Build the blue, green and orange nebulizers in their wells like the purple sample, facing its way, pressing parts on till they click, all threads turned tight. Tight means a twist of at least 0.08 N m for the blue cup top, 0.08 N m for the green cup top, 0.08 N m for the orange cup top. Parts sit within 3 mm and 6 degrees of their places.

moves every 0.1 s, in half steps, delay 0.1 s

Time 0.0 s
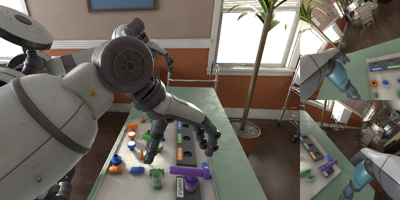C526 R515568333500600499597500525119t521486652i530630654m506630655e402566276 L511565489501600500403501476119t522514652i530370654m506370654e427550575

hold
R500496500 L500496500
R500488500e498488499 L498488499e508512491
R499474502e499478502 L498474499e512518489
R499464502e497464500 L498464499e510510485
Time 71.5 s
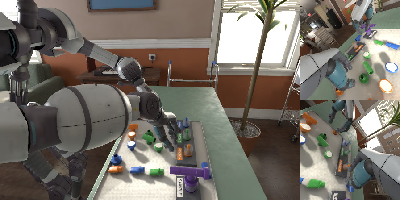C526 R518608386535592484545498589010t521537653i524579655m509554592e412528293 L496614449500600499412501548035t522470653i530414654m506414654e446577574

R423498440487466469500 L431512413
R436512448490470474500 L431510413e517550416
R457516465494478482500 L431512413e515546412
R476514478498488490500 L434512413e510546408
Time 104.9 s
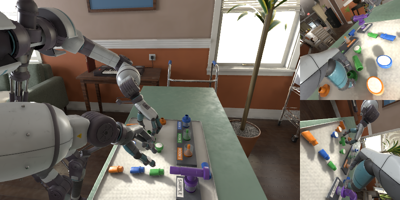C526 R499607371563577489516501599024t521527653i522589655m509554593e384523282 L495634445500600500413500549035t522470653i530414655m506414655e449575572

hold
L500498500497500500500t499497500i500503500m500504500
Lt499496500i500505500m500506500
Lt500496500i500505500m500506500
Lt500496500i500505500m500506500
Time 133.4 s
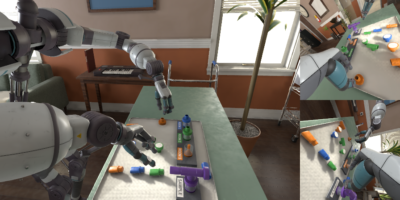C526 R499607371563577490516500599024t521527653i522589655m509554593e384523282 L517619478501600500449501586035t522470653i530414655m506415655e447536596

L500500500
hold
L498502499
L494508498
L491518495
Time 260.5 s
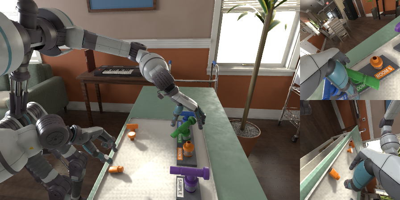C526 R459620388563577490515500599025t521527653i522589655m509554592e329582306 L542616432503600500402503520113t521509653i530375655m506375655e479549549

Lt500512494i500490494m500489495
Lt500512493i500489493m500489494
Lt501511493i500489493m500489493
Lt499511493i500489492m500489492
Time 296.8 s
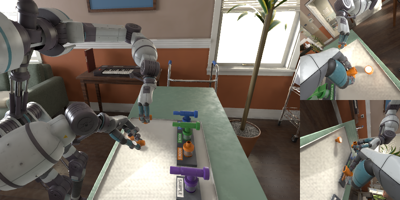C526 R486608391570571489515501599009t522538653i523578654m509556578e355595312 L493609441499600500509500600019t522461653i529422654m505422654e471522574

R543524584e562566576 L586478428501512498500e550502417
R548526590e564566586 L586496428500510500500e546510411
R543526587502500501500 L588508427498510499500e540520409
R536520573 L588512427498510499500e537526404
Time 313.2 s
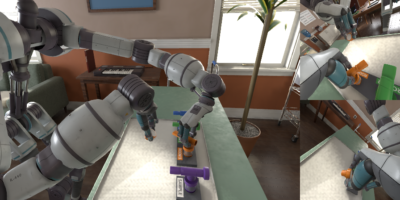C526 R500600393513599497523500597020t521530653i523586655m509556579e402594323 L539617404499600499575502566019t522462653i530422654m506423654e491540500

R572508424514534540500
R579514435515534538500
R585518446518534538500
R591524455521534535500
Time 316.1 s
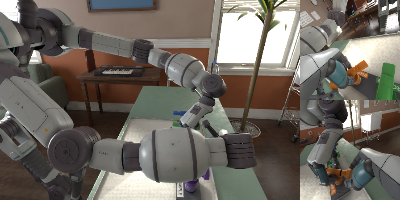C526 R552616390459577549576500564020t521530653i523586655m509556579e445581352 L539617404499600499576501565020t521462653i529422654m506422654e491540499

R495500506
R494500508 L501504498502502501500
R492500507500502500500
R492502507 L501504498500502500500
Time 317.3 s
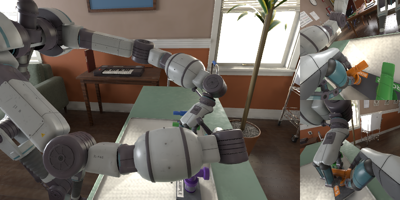C526 R549616393459577549577500564020t521531653i522586655m509556579e442585352 L539617404499600499577501563020t521462653i529422654m506422654e491540498

R500502500t501508499i501492499 Lt500492498i500505499m500503499
Rt500500501i500499500 Lt501500500i500501500m500501500
Rt500499500i500501500 L501502498t500501500i500499500m500499500
hold
Rt500500499 L500502500t499500500i500499500m500499500
R501500498t500499500i500501500 Lt500501500i500499500m500499500
R503490497t500495500i499505500m500500501 Lt500505500i500495500m500494500
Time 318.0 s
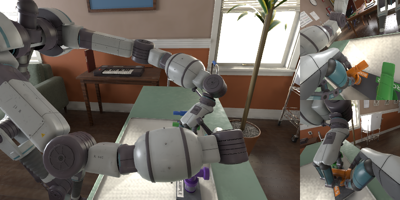C526 R549616393459577549577501564023t521528653i522588655m509556579e442585352 L539617404499600499577501563023t521464653i530420654m505421654e491540498

R504480495t501491500i499509500m500499506 Lt500510500i500490500m500491500
R502468488t501493500i499506500m500498509 Lt500512500i500488500m500489500
R495464481m500498509 Lt500511500i500488500m500489500
R480468468m499500507 Lt500510500i500489500m500489500
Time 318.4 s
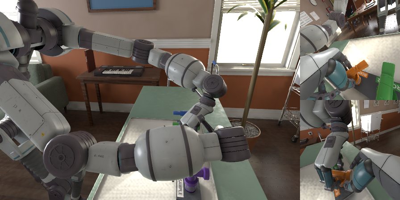C526 R549613392459577549577501564033t521521653i521595655m509554584e442584351 L539617404499600499577501564041t521473653i530411654m505412654e491540498

R464476458m499501505 Lt500510500i500489500m500489500
R450480444 Lt500511500i500489500m500489500
R441478436500500497500t500501500 Lt500511500i500489500m500489500
R427478441496498492500 Lt500511500i500489500m500489500
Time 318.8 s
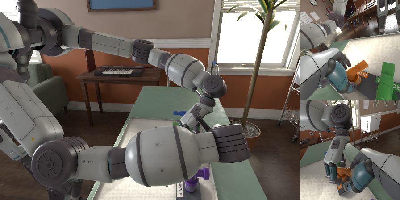C526 R542607383459578548577500564035t521520653i521596655m508554592e436585344 L539617404499600499577501564068t521486653i530397654m505398654e491540498

R417478453490498484500 Lt501511500i500489500m500489500
R408478477481498472500 Lt501511500i500489500m500489500
R403480501473498460500 Lt500512500i500490500m500489500
R405486528469496452500 Lt500510500i500494501m500490500
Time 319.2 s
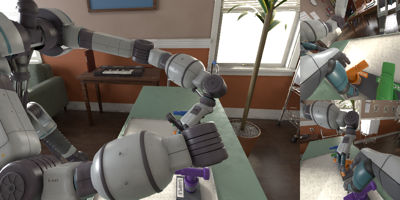C526 R526602373470586542577496564034t521521653i521596655m508555592e418591331 L539617404499600499577501564096t521500653i530382655m505384655e491540498

R415492547469496446500 Li500495500
R430500567469496446500 L500500500i500498500
R443506580470496445500 Lt500501500
R457510597471494443500
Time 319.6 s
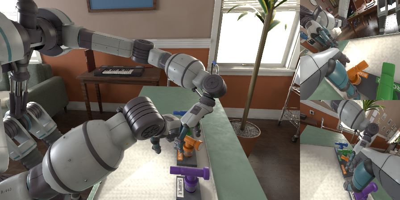C526 R510601381504598519571484568034t521521653i521596655m508555592e394599324 L539617404499600499577501564114t521509653i530375655m505374655e491540498

R469516608471496443500
R478520616474496443500
R482522617476496444500e439566582
R492522612478496451500e448564592
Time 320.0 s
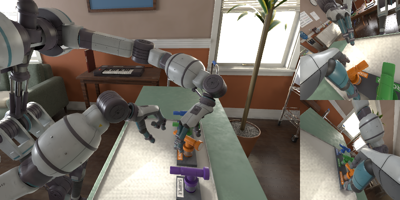C526 R505604402543590499560472575034t521521653i521596655m508555592e379610332 L539617404499600499577501564116t521510653i530374655m505374655e491540498

R503522601482498459500
R518520579489500473500
R526518560494500485500
R524512537498498493500
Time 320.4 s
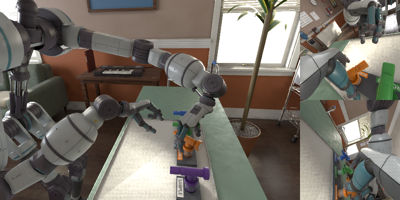C526 R506607422567573489550466580034t521521653i521596655m508555592e372621350 L539617404499600499577501564116t521510653i530374655m505374655e490540498

R516508521
hold
R502502501
hold
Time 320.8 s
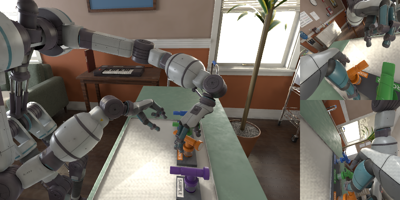C526 R510609427569571489548465580034t521521653i521596655m508555592e374623355 L539617404499600499577501564116t521510653i530374655m505374655e491540498

hold
L500498500500498500500
L500490500500494500500
L500472500500484500500
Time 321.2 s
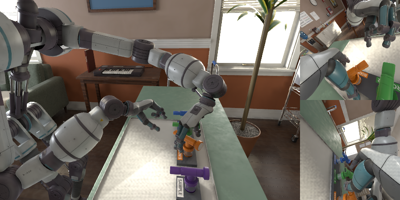C526 R510609427569571489548465580034t521521653i521596655m508555592e374622355 L539617404499600499577501564116t521510653i530374655m505374655e491540498

L500458503500470500500
L499456504500454500500e505474576
L499462504498442499500e502474589
L497474503497436500500e498476588
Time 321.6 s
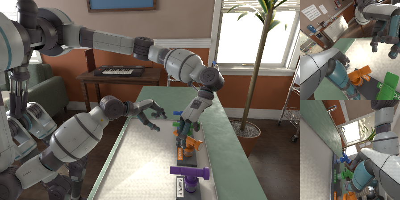C526 R510609427569571489548465580034t521521653i521596655m508555592e374622355 L539610404500600500562501578116t521510653i530374655m505374655e491536508

L497484503497436500500e495476579
L499490502497434500500e495470573
L499490502496434499500e495460563
L497492503496436499500e497448552
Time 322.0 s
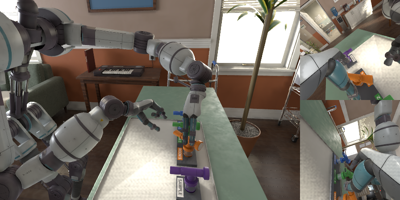C526 R510609427569571489548465581034t521521653i521596655m508555592e374623355 L539606405500600499521501598116t521510653i530374655m505374655e491530524

L499488502496440499500e498432534
L496494502497446500500e501418514
L497490500498450499500
L497494500498454499500e501440498
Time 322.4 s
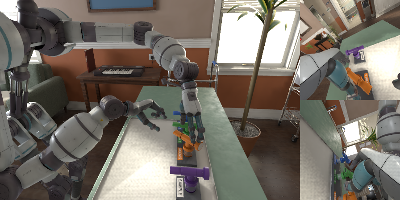C526 R510609427569571489548465581034t521521653i521596655m508555592e374622355 L538604405501600497477503597116t521510653i530374655m505374655e491516531

L497494500500454500500e498490509
L497496503500454500500e497520513
L500500503498462499500
L502506501498474499500
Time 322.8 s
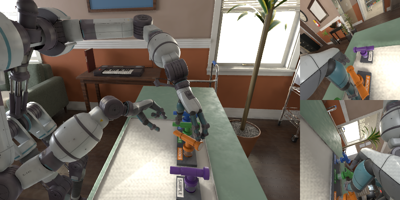C526 R510609427569571489548465580034t521521653i521596655m508555592e374622355 L537603405501600498447503585116t521510653i530374655m505374655e490511532

hold
R500500500 L501504498501496498500
hold
L500500500
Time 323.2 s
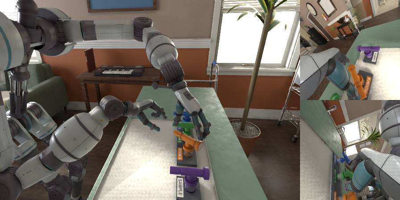C526 R510609427569571489548465580034t521521653i521596655m508555592e374622355 L538604405503600497437504578116t521510653i530374655m505374655e490513533

Lt500502500i500498500m501498500
Lt500505498i500495498m501494499
Lt500510496i500492496m500491497
Lt500511494i500486493m500490495
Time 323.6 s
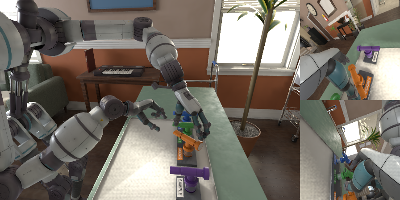C526 R510609427569571489548465580034t521521653i521596655m508555592e374622355 L538604405503600497437504578119t521512652i530373654m506372654e490513533

Lt500511494i500485493m500489494
L499500502t498510494i500485491m500489493
Lt499511493i500486490m500489492
Lt500508495
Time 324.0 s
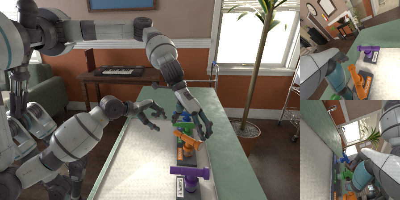C526 R510609427569571489548465580034t521521653i521596655m508555592e374622355 L538604405503600497437504578119t521525646i530360649m506358648e490513533

L500502500i500495495
L500508500
L500516500
L500528500
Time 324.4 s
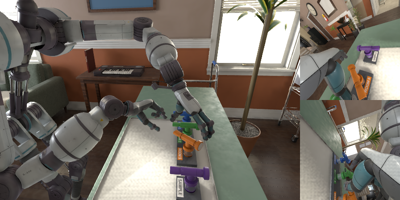C526 R510609427569571489548465580034t521521653i521596655m508555592e374622355 L537604406503600497437504578119t521533641i530352641m506351642e490514533

L501538498e502520491
L500544500500498500500e502522491
L500542500
L500530500
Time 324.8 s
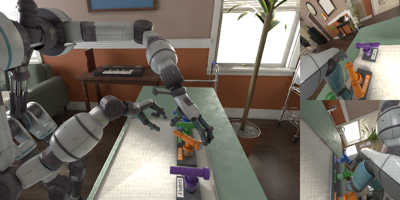C526 R510609427569571489548465580034t521521653i521596655m508555592e374623355 L538611405503600497437504577119t521533641i530352641m506351642e490518531

L500518500
L498508499
L498504499
hold
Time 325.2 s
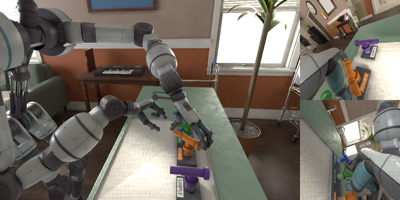C526 R510609427569571489548465580034t521521653i521596655m508555592e374623355 L538616406503600497436504577119t521533641i530352641m506351642e490521531

hold
L503500500499500502500t501497502i500503503m500503503
Lt501493504i500507505m500507505
Lt500490506i500510507m500510507
Lt500490505i500511507m500511507
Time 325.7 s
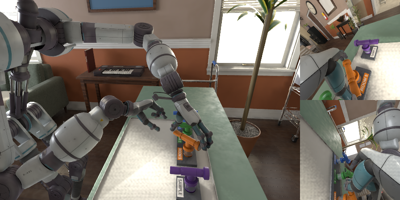C526 R510609427569571489548465580034t521521653i521596655m508555592e374623355 L538616405502600497436504577119t522530642i530354644m506354645e490521531

Li500511507m500511507
Lt500504498i500511506m500511505
Lt500510494i500500499m500511503
Lt500498500i500507502m500499499
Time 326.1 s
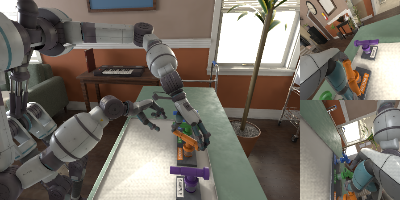C526 R510609427569571489548465580034t521521653i521596655m508555592e374623355 L538616405502600496436504577119t521524646i530363651m506368653e490521531

Li500507502m500497499
Li500507502m500496499
hold
Lt500497501
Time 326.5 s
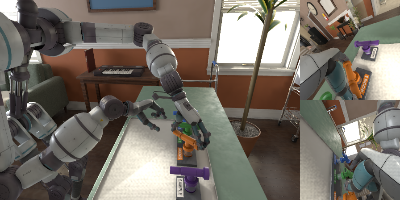C526 R510609427569571489548465580034t521521653i521596655m508555592e374623355 L538615405503600496436505577119t521526645i530366652m506368653e490521531

hold
hold
Lt499496501i500507502
Li500508502
Lt499495502i499509503m500501500
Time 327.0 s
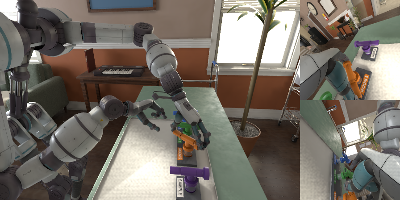C526 R510609427569571489548465580034t521521653i521596655m508555592e374623355 L538615405503600496436505577119t522525645i530366652m506368653e490521531

Lt499494502
Lt500493502i499510503
Lt500492503m500501500
Lt500492503i500511503m500502500
Lt499491503i499512503
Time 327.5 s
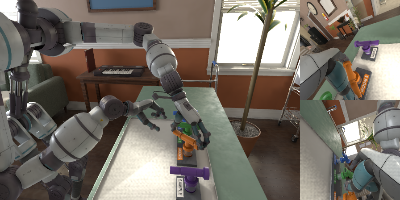C526 R510609427569571489548465580034t521521653i521596655m508555592e374623355 L538615405503600496436505577119t522525646i530366652m506369653e490521531

Li499512503
Lt499490503i499513504
L500510503502498501500t499489503i499514504m500501501
L499510502502496501500t499489503i499515504m500502501
L499510502502492501500t499488503
L499510502502486501500i499516504
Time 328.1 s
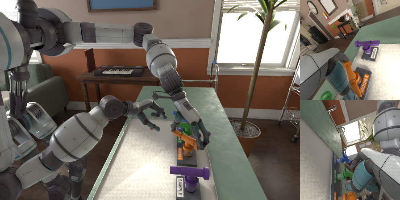C526 R510609427569571489548465580034t521521653i521596655m508555592e374623355 L538615405502600496435504576119t522523646i530366652m506371654e490521531

L500510503503476500500t500487503i499517504m500502500
L500510500503468500500t500486503i499518504
L498510499502464501500i499518504m500503500e501522486
L498510499502462501500t500485503i498519504e502518481
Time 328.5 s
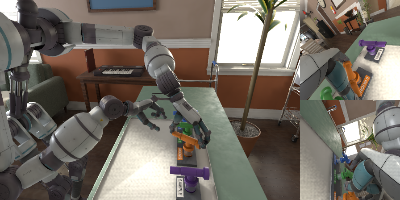C526 R510609427569571489548465580034t521521653i521596655m508555592e374623355 L538615405503600497423504563119t521522647i531367652m506372653e490524530

L500510500502460501500t500485503i498519504m500504500e503520477
L502510501503460500500t499485503i498519504e503520474
L502510501503460500500t499485504i498520505m500506501e503518471
L500510500503462500500t499484504e502516468
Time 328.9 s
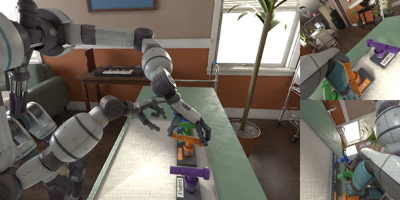C526 R510609427569571489548465580034t521521653i521596655m508555592e374623355 L538615404503600498408504540119t522521648i531368653m506371653e491528527

L500510500502470501500t499483504i498520504e501512473
L499512502502478501500t499481504i498520504m501505501
L500512503502486501500t499480504i498521504m501506501
Lt499480504i498522504
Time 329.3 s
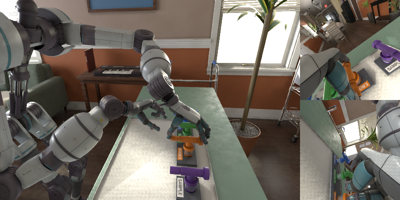C526 R510609427569571489548465580034t521521653i521596655m508555592e374622355 L538615403504600498403504522119t522521648i531369653m506372654e491530522

Lt499479504i498522505m500507501
Li498523504
L501512506502498501500t499478504i498524504m501508500
Lt499477504i498524504
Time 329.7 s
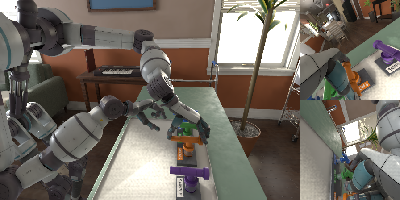C526 R510609427569571489548465580034t521521653i521596655m508555592e374622355 L538615404503600498402504521119t522520648i530371654m506373654e491530521

Lt499473505i498529505m501514502
Lt499471505m500515502
Lt499470504i498530505m500515502
L502508501t499469504i498531505
